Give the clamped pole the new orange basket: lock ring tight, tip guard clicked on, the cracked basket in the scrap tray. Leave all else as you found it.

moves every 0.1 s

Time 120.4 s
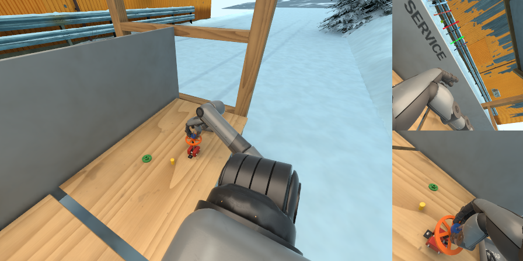C541 R496640404501600500412501548020t516529623i525566624m506566624r487540560e557607317 L355519216517490598594470480096t517513622i529394623m506393625r482393621e424584133 E438541

R499501502500556501500
R499501502500556500500t502518495r500501498
R499500503500556500500e456526485
R499501503500556499500
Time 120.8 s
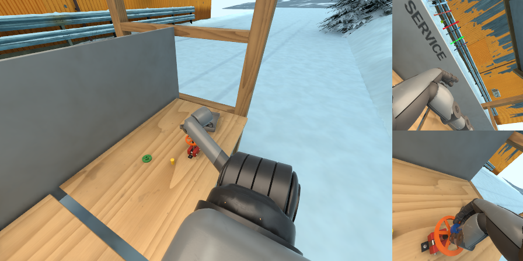C541 R495640405499600500487500599020t517528623i525565624m506565624r487541557e545618307 L355519216517490598594470480096t517513622i529394623m506393625r482393621e424584133 E438541

R500501503500556499500i499492498m500493498r500502499
R500501503500556499500
R501501503500556499500
R501501503499556499500
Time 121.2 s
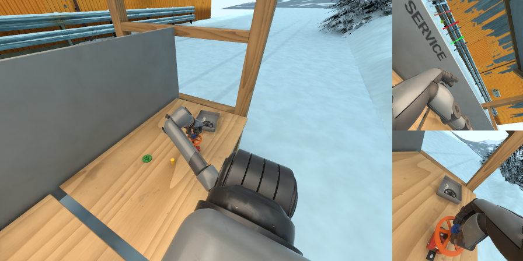C541 R495640406499600501556500583020t516528623i525564624m506564624r486543556e523622310 L355519216517490598594470480096t517513622i529394623m506393625r482393621e424584133 E438541

R501501502499556499500t502520494
R502501502499556499500
R503501502499556499500e440471524
R503501501499556499500e436461525
